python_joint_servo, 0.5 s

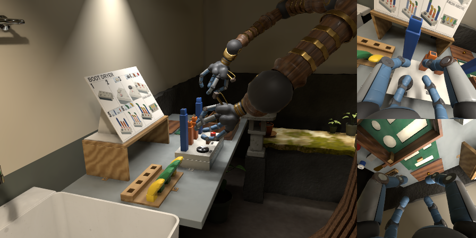R joints 71 93 -120 118 40 -56 60, 681 -457 268, 51 -18 -84, 85 21 48, 70, tips 0 -45 178, 45 0 179, 0 45 179, -45 0 179. L joints 39 55 -125 114 -17 -81 -110, 637 4 168, 85 -9 -52, 41 -50 76, 50, tips 0 35 179, 35 0 179, 0 -35 179, -36 0 179. Torso joints 543. Base. Camera 416 1149 555, 27 -92 -28, -96 -27 -3
right.servo_j([1.233, 1.631, -2.087, 2.056, 0.702, -0.970, 1.045])
right.gripper.move(0.070)
right.move_thumb(0.000, -0.045, 0.178)
right.move_index(0.045, 0.000, 0.179)
right.move_middle(0.000, 0.045, 0.179)
right.move_ring(-0.045, 0.000, 0.179)
left.servo_j([0.674, 0.953, -2.176, 1.994, -0.300, -1.406, -1.920])
left.gripper.move(0.050)
left.move_thumb(0.000, 0.035, 0.179)
left.move_index(0.035, 0.000, 0.179)
left.move_middle(0.000, -0.035, 0.179)
left.move_ring(-0.036, 0.000, 0.179)
torso.move(0.543)
base.move(0.000, 0.000, 0.000)

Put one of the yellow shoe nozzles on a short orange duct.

right.servo_j([1.232, 1.631, -2.087, 2.055, 0.703, -0.970, 1.045])
left.servo_j([0.876, 0.905, -2.181, 2.058, -0.219, -1.321, -1.742])
left.gripper.move(0.038)
left.move_thumb(0.000, 0.034, 0.179)
left.move_index(0.034, 0.000, 0.179)
left.move_middle(0.000, -0.034, 0.179)
left.move_ring(-0.034, 0.000, 0.179)
